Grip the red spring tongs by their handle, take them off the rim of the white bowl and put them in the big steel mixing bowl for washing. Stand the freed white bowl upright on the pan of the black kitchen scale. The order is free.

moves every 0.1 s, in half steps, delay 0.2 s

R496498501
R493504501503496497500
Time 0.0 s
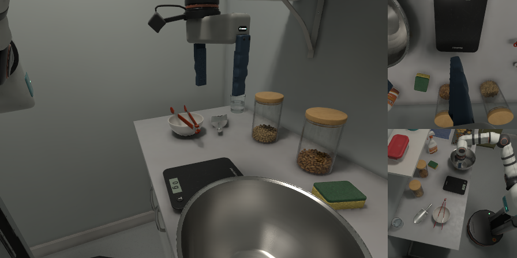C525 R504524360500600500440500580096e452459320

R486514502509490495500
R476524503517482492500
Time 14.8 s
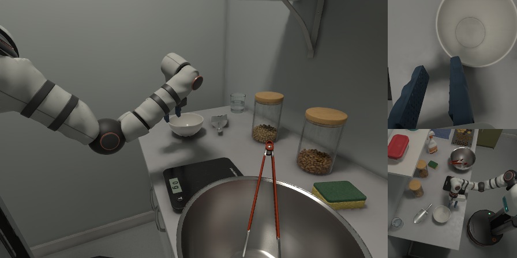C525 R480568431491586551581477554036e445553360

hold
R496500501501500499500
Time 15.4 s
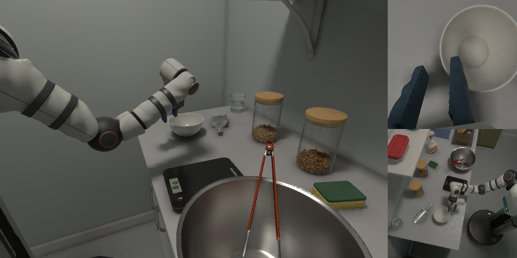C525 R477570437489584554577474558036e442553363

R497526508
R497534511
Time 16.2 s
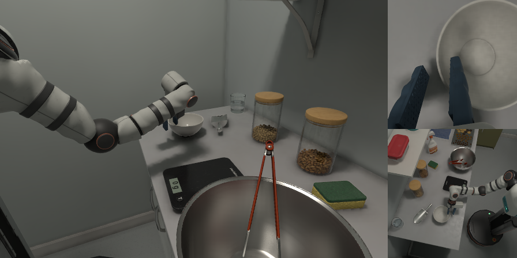C525 R476582441488584554578474558036e439555364

R486508494
R489500494
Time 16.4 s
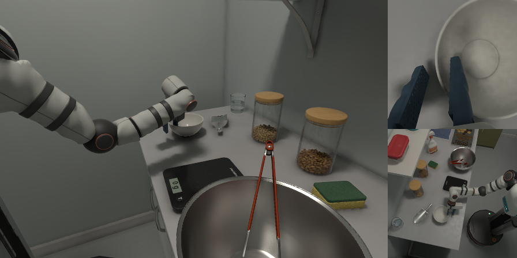C525 R476585442488584553578474558036e438556364

hold
hold
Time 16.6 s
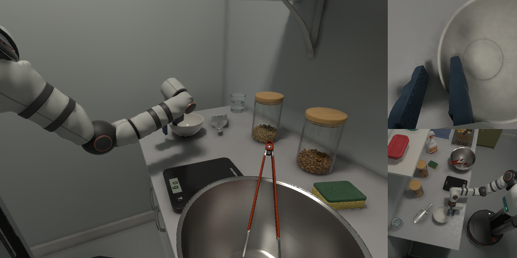C525 R475586441489584554578474557036e437556363

R499500501500500500464
hold
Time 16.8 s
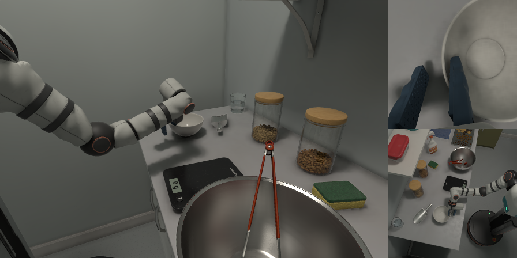C525 R475586441489584554578474557036e437556363

hold
hold
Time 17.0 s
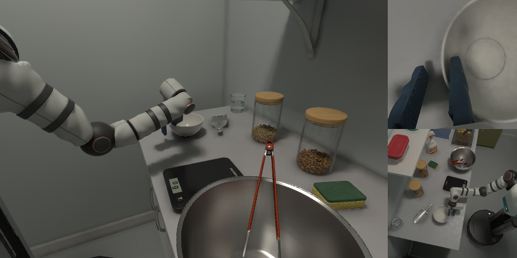C525 R475586441489584554578474557031e437556363

hold
R497498500
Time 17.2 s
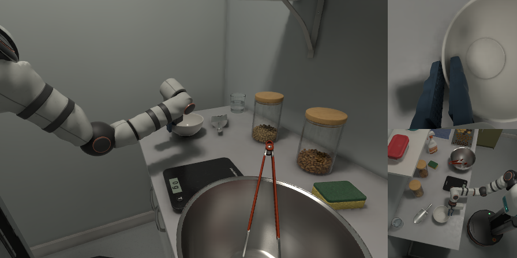C525 R475586441488584554578474557012e437556363

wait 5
R499500499
hold
hold
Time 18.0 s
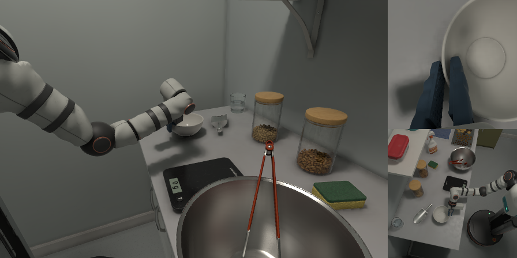C525 R475586441488584554578474557012e437556363

hold
R497488503
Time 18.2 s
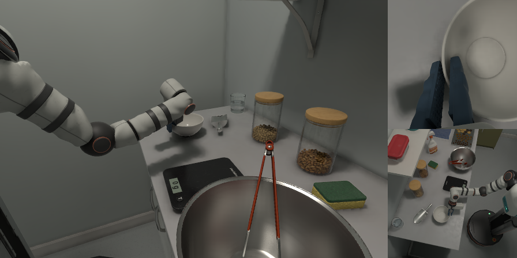C525 R475586440488583554578474557012e438556363

R497476503
R497466503
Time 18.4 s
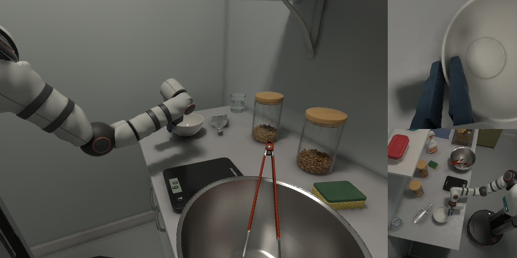C525 R475585440488584553578474557012e438556363

R497464500
R497466500
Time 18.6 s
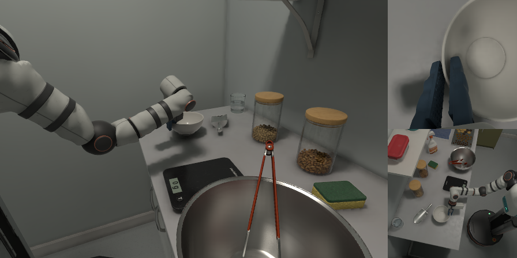C525 R475583441488584553578475558012e438556364

R497474500
R497484500
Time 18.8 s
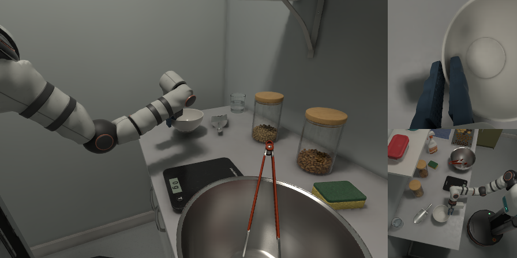C525 R475579441488584553578475558012e439555364

R497494500
hold
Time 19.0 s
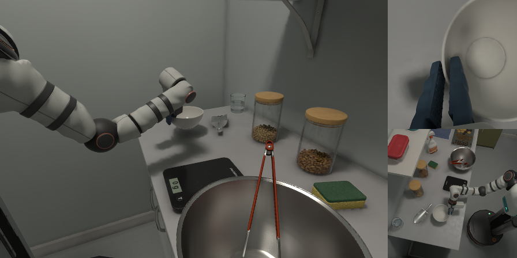C525 R475577440488584553578474557012e439555365

hold
R505496482501510499500
R513494461501522499500
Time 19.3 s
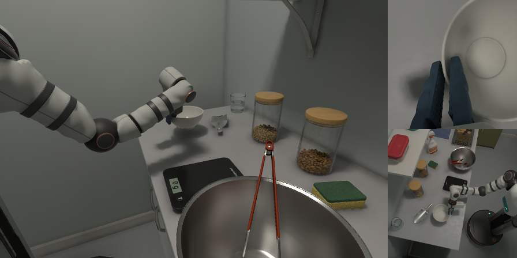C525 R475577441488584553578474558012e439555365

R523492436501532499500
R530492417501542499500
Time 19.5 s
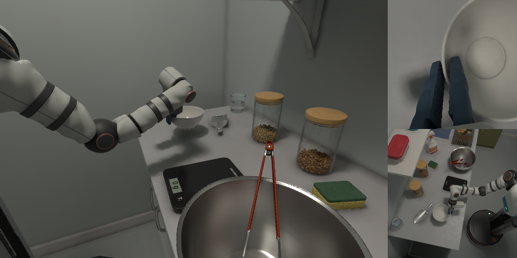C525 R475577439490584554579474555012e439555363

R533494405501548499500
R535494401500550500500
